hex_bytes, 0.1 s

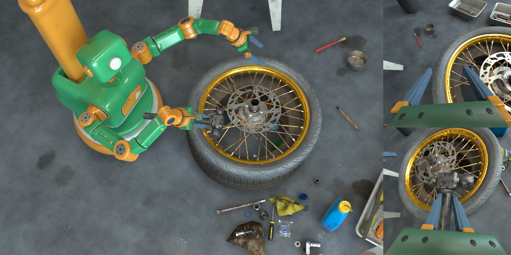R -40 1482 686, 57 78 25, -12 38 -91, 25. L 190 1489 989, 64 77 -2, 0 -2 -100, 80. Camera 1822, -6 91 41, 100 6 0

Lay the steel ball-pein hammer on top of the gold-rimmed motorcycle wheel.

84D7398A682E7EE7C4FFF800800800800800800000
